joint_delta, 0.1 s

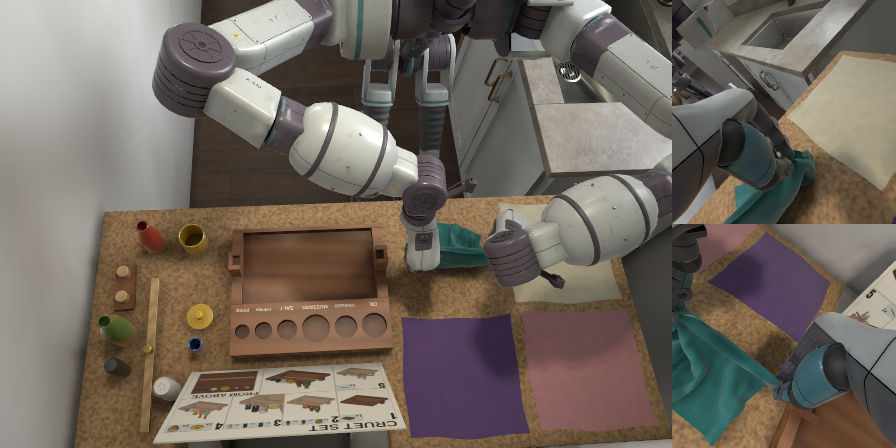R joints -32 140 58 126 86 -64 82, 568 -77 116, -35 -1 -94, 94 4 -35, 0, tips 22 49 154, 30 64 155, 6 60 154. L joints 128 33 -104 104 125 -105 -131, 573 107 118, 0 -1 -100, 93 -36 0, 0, tips 21 -51 151, 30 -69 154, 6 -66 153. Torso joints 439. Base. Camera 992 -303 1214, -40 4 -91, 3 100 3

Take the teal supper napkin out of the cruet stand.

R461494520484459491500500t501515495i499488496m501496498 L489489495472482500481500t501497499i500504499 B500500500
